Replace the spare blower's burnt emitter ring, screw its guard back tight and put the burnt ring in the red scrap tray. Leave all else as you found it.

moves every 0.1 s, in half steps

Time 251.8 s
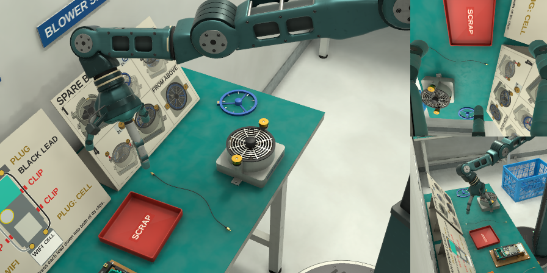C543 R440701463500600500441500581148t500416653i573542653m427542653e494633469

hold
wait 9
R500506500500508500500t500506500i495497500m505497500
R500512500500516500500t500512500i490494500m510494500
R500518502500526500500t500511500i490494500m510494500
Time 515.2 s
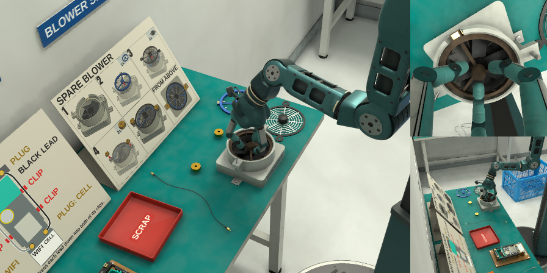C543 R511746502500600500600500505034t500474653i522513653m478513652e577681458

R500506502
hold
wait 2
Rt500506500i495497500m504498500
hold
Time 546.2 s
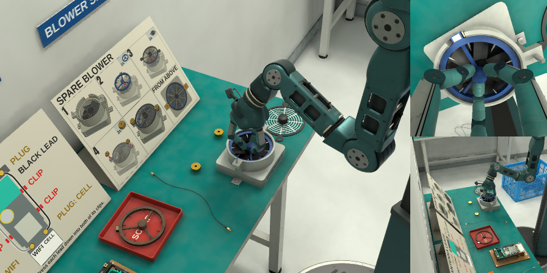C543 R511747502500600500600500505016t500485652i514508652m485509651e575709460

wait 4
Rt500506497i492496496m508495496
Rt500499500i499500500m501500500
Ri501500500m499500500
Rt500499500i501501500m499501500
Rt500498500i502501500m498501500
Rt500497500i502501500m498501500
Rt500490500i507504500m493504500
hold
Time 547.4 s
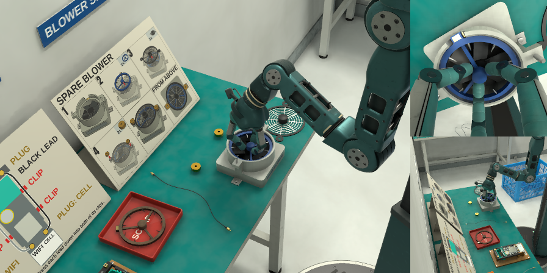C543 R511747502500600500600500505027t500479652i519511652m481511652e575709460

Rm496502500
hold
hold
hold
R500486500
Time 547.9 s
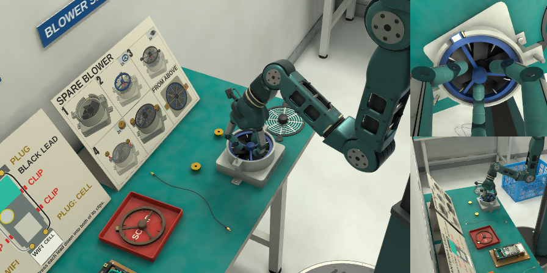C543 R511747502500600500600500505037t500473652i523514652m477513652e575709460

R500472500
R502458502
R506450508
R514454522500498500500
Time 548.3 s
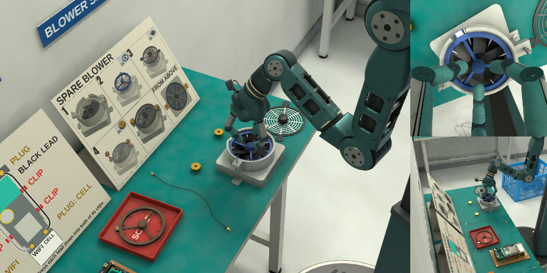C543 R511738502500600500600500505038t500473652i523514652m477513652e573709462

R522464536500496500500
R530480544500494498500
R534492548500494498500
R534500550500494500500
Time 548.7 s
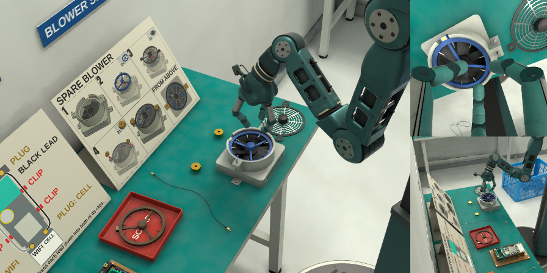C543 R517733511500600501600500509038t500473652i523514652m477513652e570708467

R532502550500494500500
R532502550500494498500
R534500552500492498500
R534502552500492500500
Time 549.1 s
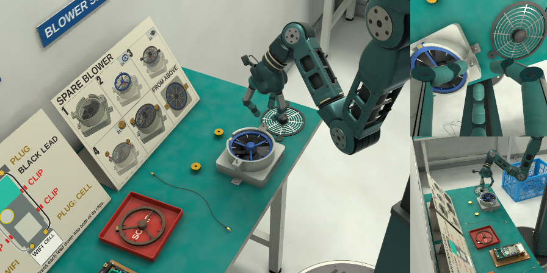C543 R524734522500600500599500514038t500473652i523514652m477513652e569707473

R532504550500492500500
R532504548500492500500
R530504548500492498500
R528512546500490498500
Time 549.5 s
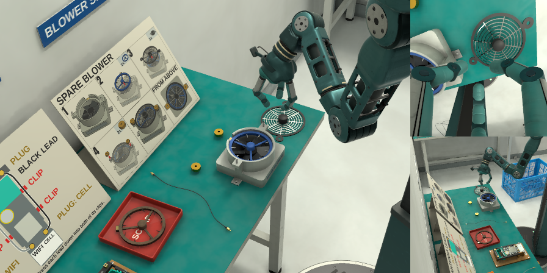C543 R531735532500600500598500520038t500473652i524514652m477513652e569706480

R526524544500488500500
R524536534500488500500
R518544526502490500500
R510552516502494500500
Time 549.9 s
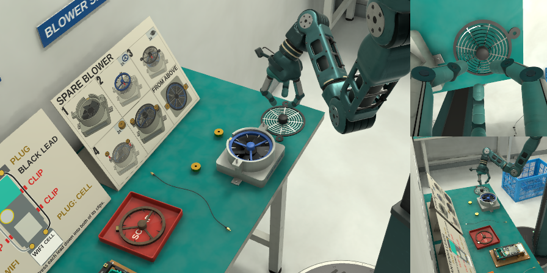C543 R536742540500600500596500528038t500473652i524514652m477513652e570705485

R504556508
R502548504
R502534504
R500516502
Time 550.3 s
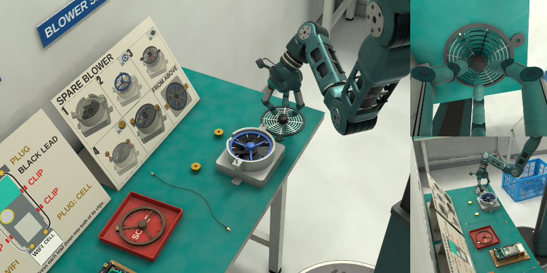C543 R537752541500600500596500529038t500473652i524514652m477513652e570705484

R500504500500500500500
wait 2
R500500500
R498504500
R498508500
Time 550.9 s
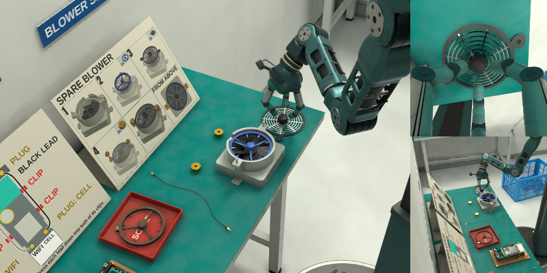C543 R537753542500600500596500529038t500473652i524514652m477513652e570705484

R498510500
R500512500
R500512500
R500512500
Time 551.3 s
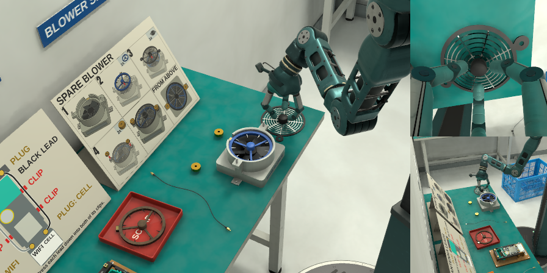C543 R536755542500600500596500529038t500473652i524514652m477513652e570705483

R500512500
R500512500
R498512500
R498512500
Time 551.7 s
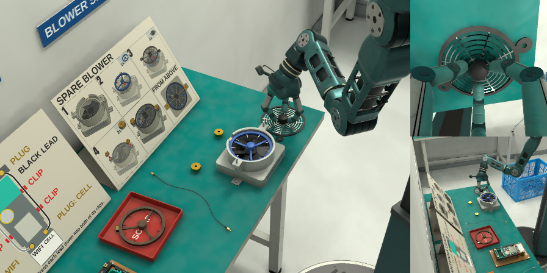C543 R536758542500600500596500529038t500473652i524514652m477513652e570705483

R500510500
R502508500
hold
hold
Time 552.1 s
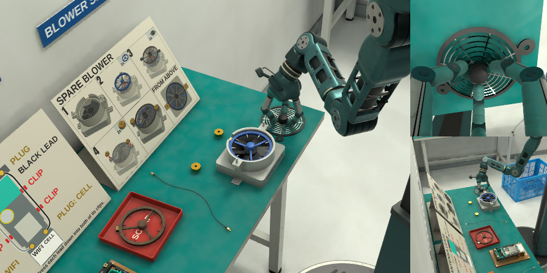C543 R536759542500600500596500529037t500473652i523513652m477513652e570705483

R500500500m500500501
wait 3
Rm499501500
hold
Rt500504500i497498500m504498500
hold
Rt500504500i497498500
Rt500504500i497498500m504498500
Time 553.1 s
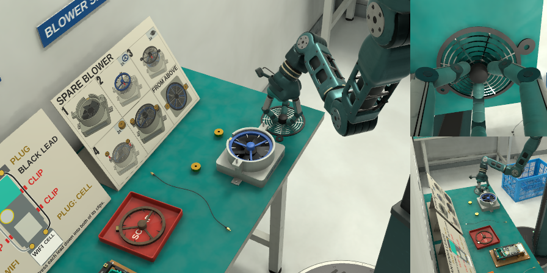C543 R536759542500600500596500529029t500477652i520512652m480511652e570705483

Rt500504500i497498500m504498500
Rt500504500i497498500m504498500
Rt500499500i496498500m500500499
Rt500503499i497498499m504498498
Rt500508496i491495495m510494495
Rt500510496i490494494m513493494
hold
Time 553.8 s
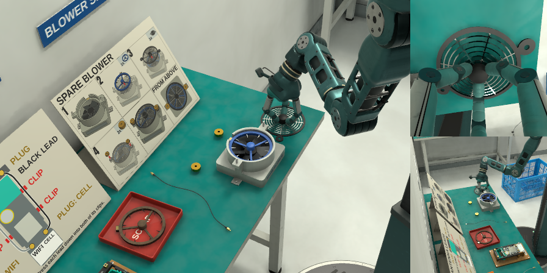C543 R536759542500600500596500529023t500481652i517510652m483510652e570705483

Ri490494495
hold
Rt500509496
Ri489494495m512493494
hold
Rt500510496i488493494m513492494
R500496500
R500486500m513492493e500486500
R500472500i487493493m514492493e500470500
R500458500t500511495e500458500
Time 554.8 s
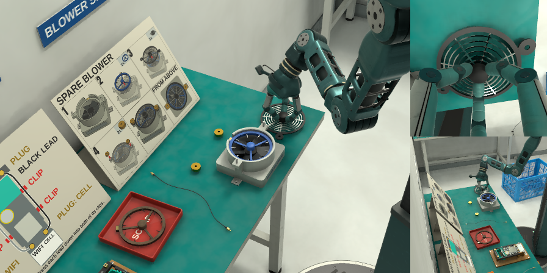C543 R536756542500600500596500529023t500481652i517510652m483510652e570702483

R500448498i487492493e500456500
R500446500m515491492e500456500
R500450500e500458502
R500458500t500512495i486492493m515491492e500458502
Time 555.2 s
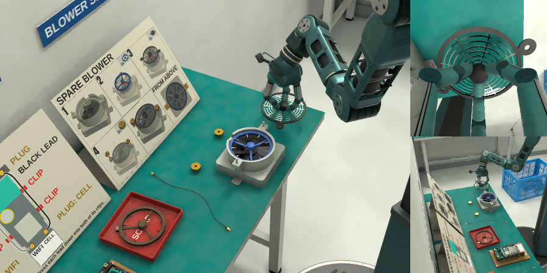C543 R536745542500600500596500529023t500481652i517510651m483510652e570693483

R500458500m515491492e500458500
R500460500e500458500
R500460500e500458500
R500460500e500458500
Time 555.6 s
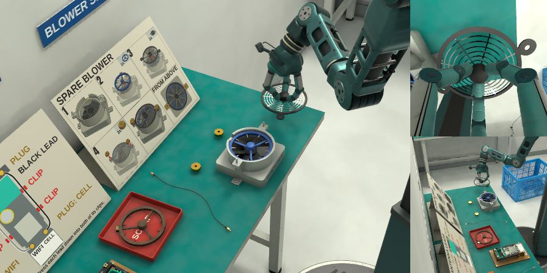C543 R536736542500600500596500529022t500481652i517510651m483510652e570684483

R500466500e500458500
R500480500e500468500
hold
hold
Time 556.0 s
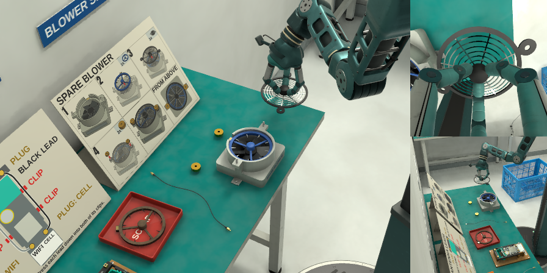C543 R536732542500600500596500529022t500481652i517510651m483510652e570677483

hold
hold
hold
R494498490
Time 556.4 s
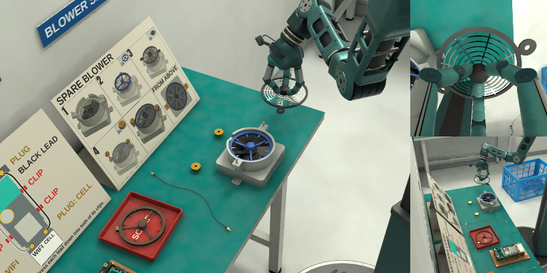C543 R536732541500600500596500529022t500481652i517510651m483510652e570678483

R488498480500504500500
R480498468500508500500
R474498460500510500500
R472500456500510500500
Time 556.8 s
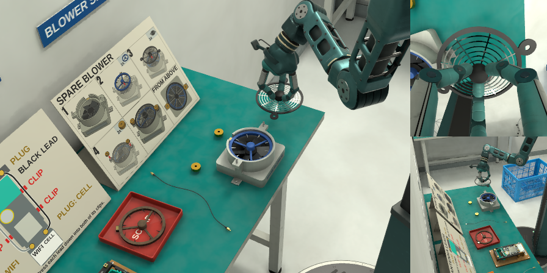C543 R532731534500600500597500524022t500481652i517510651m483510652e570679477

R472502456500510500500
R472502456500510500500
R474500456500510500500
R474500456500510500500
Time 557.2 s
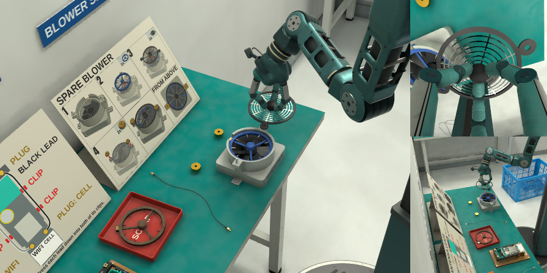C543 R526732525501600500599499516022t500481652i517510651m483510652e571681470

R472500454500510502500
R472502454500508502500
R472502454500508500500
R470500456500510500500
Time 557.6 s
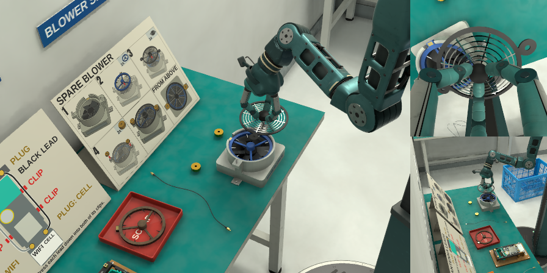C543 R520732515500600500600500509022t500481652i517510651m483510652e574681463

R472500456500510500500
R472500458500508502500
R474502456498508502500
R474504456498508500500
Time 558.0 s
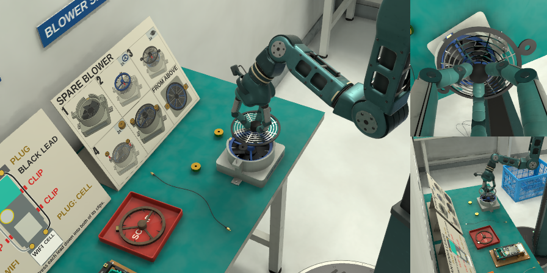C543 R514732506500600500600500503022t500481652i517510651m483510652e576681459

R476510458500506500500
R484516474500504500500
R494520492
R498514500t500512494m515490492
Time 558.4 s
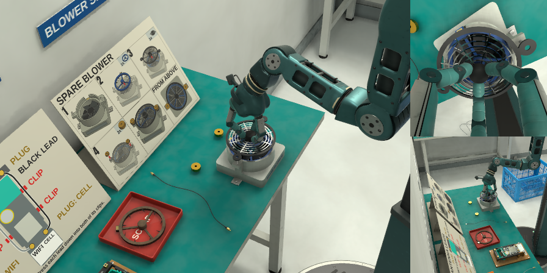C543 R511736501501600500600499500022t500481652i517510651m483510652e577681458

hold
hold
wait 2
R500500502
R500500504500502500500
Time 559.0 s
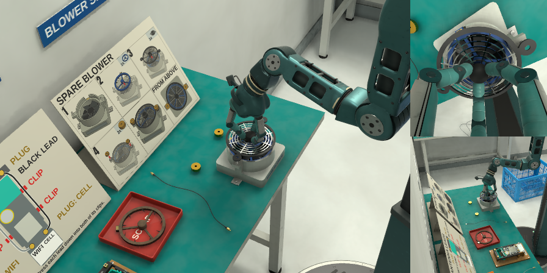C543 R511736501500600500600500500022t500481652i517510651m483510652e577681458

R500502504
R500504502
hold
R500502500
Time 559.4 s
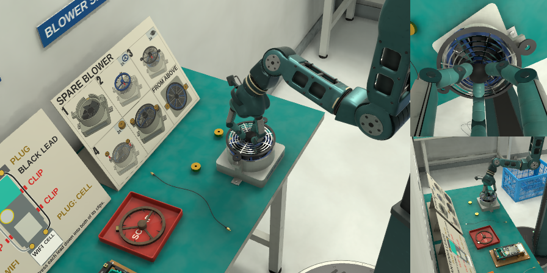C543 R511737502500600500600500499022t500481652i517510651m483510652e577681458

R500504500
hold
R500504500
R500504498502500502500
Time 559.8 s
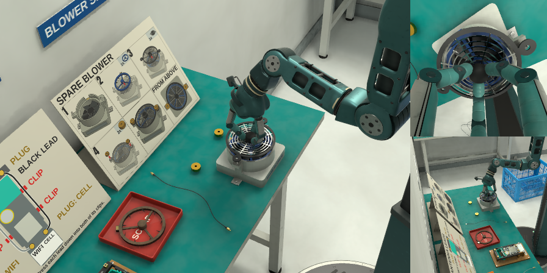C543 R511738502500600500600500499022t500481652i517510651m483510652e577681458

Rm515490492
R500502500500500500500m515490492
Rm515490492
Rm515490492
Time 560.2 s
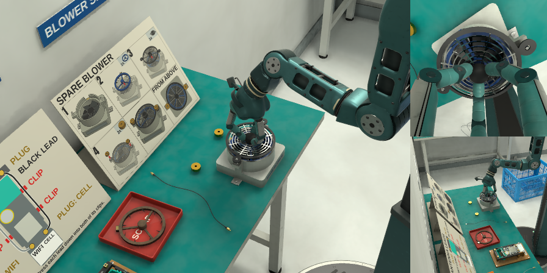C543 R511738502500600500600500499022t500481652i517510651m483510652e578681457

Rm515490492
Rm515490492
Rm515490492
Rm515490492
Rm515490492
R500502500m515490492
Rm515490492
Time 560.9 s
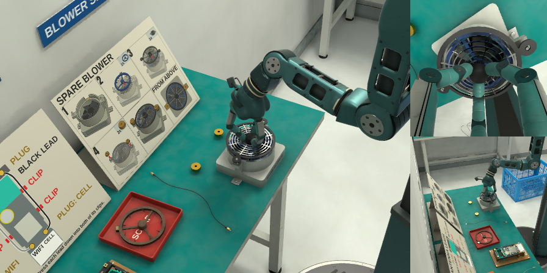C543 R511739502500600500600500499022t500481652i517510651m483510652e578681457

R500504500m515490492
R500504500m515490492
R500504500m515490492
R500504500m515490492
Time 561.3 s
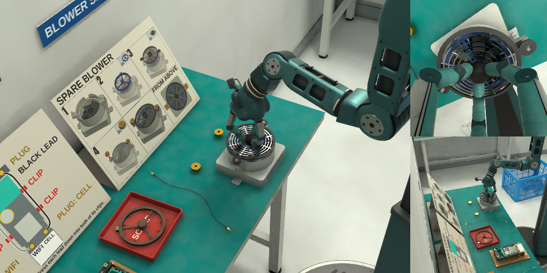C543 R511739502500600500600500499022t500481652i517510651m483510652e578681457

R500504500m515490492
R500504500m515490492
R500504498m515490492
R500504498m515490492
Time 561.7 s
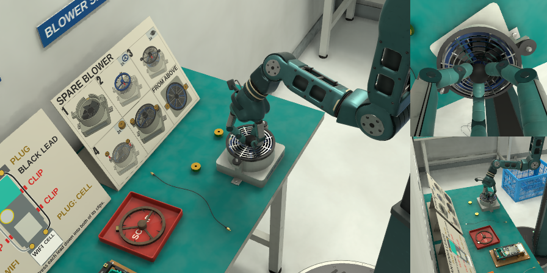C543 R511740502500600500600500499022t500481652i517510651m483510652e578681457

R500504500m515490492
R500504500m515490492
R500504500m515490492
R502504500m515490492
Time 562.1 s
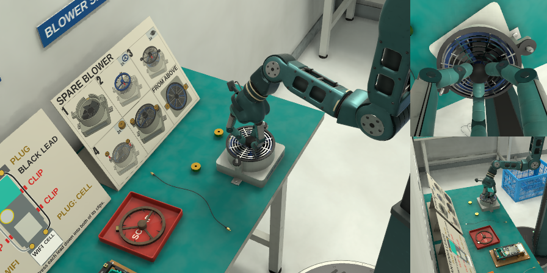C543 R511741502500600500600500499022t500481652i517510651m483510652e578681457

Rm515490492
R502504500m515490492
R500504500m515490492
R500504500m515490492
